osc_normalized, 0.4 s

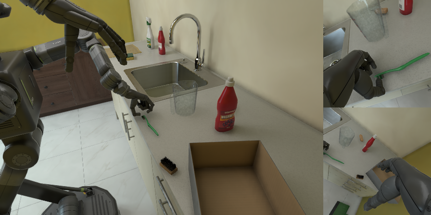R 331 -402 395, 0 0 -100, 100 0 0, 96, tips 15 -12 123, 21 106 124, 4 106 125, -13 107 122, -28 104 102. L 497 -112 20, 2 -27 -96, -100 -8 0, 17, tips 17 -25 107, 17 -70 108, 6 -43 74, -10 -41 66, -21 -39 59. Camera 314 -876 541, 29 80 -53, 93 -37 -6

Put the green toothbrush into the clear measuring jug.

[0.000, 0.000, 0.000, 0.000, 0.000, 0.000, -1.00, 0.000, 0.000, 0.000, 0.000, 0.000, 0.000, 0.000, 0.000, 0.000, 0.000, 0.000, 0.000, 0.000, 0.000, 0.000, -0.003, -0.002, -0.063, 0.000, 0.000, 0.000, 0.65, 0.000, 0.000, 0.000, 0.000, 0.000, 0.000, 0.000, 0.000, 0.000, 0.000, 0.000, 0.000, 0.000, 0.000, 0.000]
